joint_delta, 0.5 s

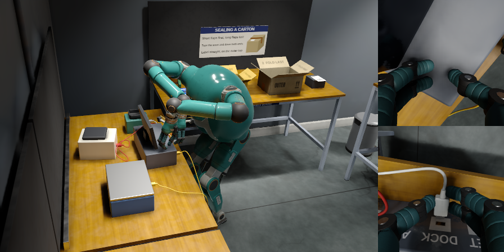R joints 141 16 -95 90 106 -76 18, 388 141 52, 11 -9 -99, 15 99 -7, 11, tips 0 -14 144, 12 13 146, -12 15 147. L joints 118 83 -79 109 -72 79 -117, 502 224 107, 4 -17 -98, -98 -21 0, 17, tips 0 17 144, 12 -17 146, -12 -18 144. Torso joints 363. Base. Camera 1341 1478 1050, -54 -69 -48, -80 60 4

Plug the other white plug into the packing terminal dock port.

R499500497490495497492489t500510496i500493497m500490497 L492500495499502497498506t500502501i500498501m500497504 B500500500
